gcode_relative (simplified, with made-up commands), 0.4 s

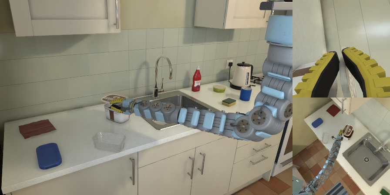R 739 -529 141, 81 -59 -7, 8 -1 100, 6. Base. Camera 747 682 658, -16 -92 -37, -99 17 1

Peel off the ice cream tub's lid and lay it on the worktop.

G91 G1 X-20.5 Y35.8 Z-0.5 A-2.3 B-3.4 C2.1 S4.3
M100 (base) 0.0 0.2 0.1
